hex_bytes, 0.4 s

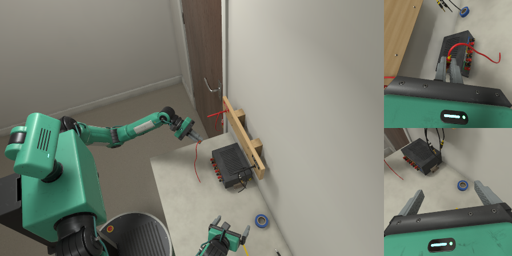R 50 1145 349, 40 58 71, 91 -14 -40, 110. L -78 1185 780, 76 46 -46, -62 73 -29, 9. Base. Camera 1409, -8 81 58, 100 10 0

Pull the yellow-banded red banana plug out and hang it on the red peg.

8008008008008008000007E24D25708D06392EFFFF800800800
